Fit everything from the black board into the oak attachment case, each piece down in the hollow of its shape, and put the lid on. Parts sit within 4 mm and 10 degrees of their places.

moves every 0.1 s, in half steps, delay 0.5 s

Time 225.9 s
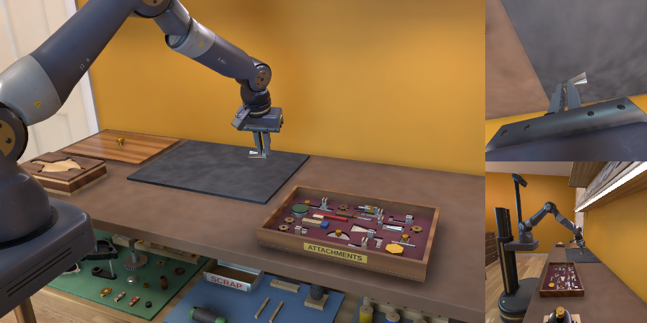C522 R510611534509596528405499532009e452504475

R566498390498506500500
R566500390500506500500
R564500390500506500500
R565500392
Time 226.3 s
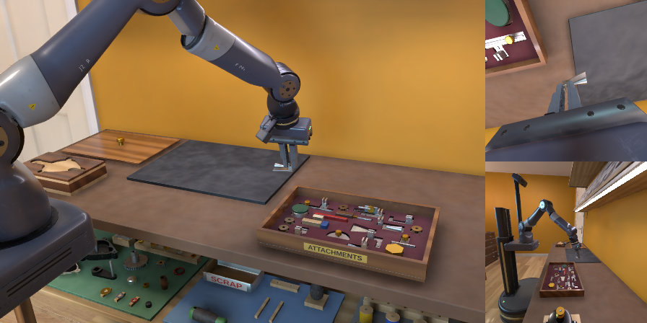C522 R525611510510595528407499536009e460503462

R565502392500506498500
R562506398500506500500
R553508408498506500500
R542510428
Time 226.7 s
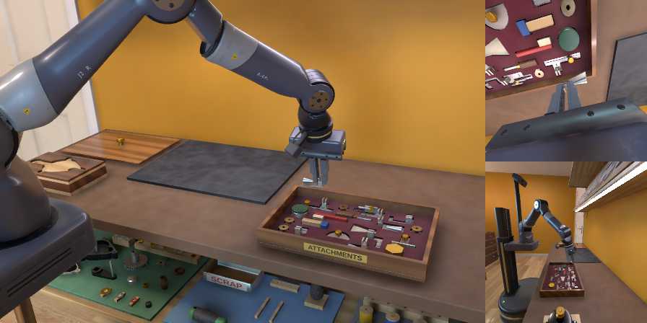C522 R540611485511596528408499540009e467505450

R527506457
R514504477500502500500
R504502493
R499500498
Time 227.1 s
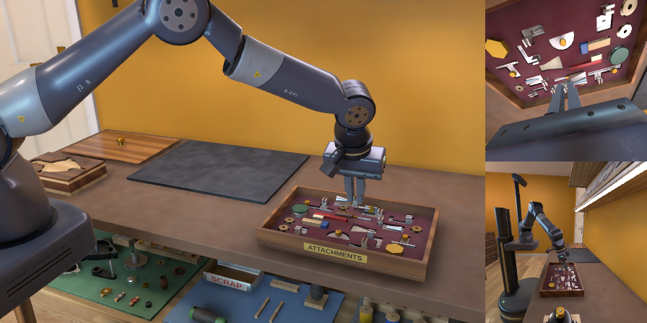C522 R554612462512596527410499544009e474512437

hold
hold
hold
hold
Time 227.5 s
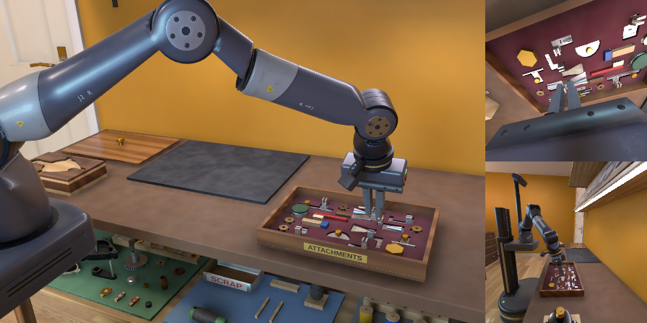C522 R559614454512596527411499545009e478518431

hold
R496498501
hold
hold
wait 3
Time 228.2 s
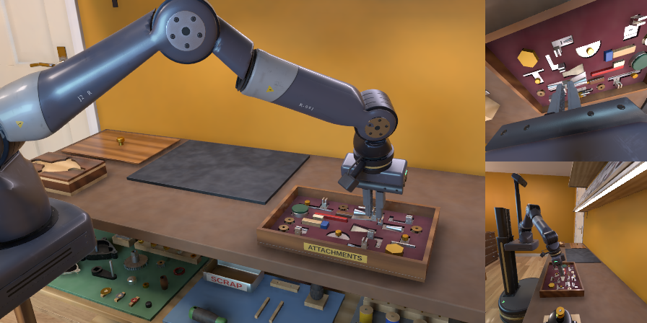C522 R559614454512596527411499545009e478518431

hold
R498510500
R500524500
R500530502
R498526501
R498516500500500498500
R498512500
R498508500
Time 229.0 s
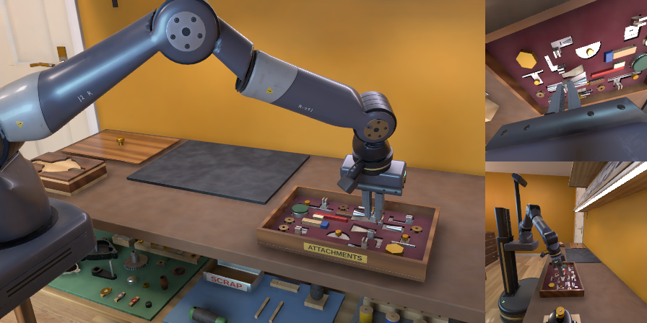C522 R559616454512596527411499545009e478518431

R498504500
R498500500
hold
R498498500
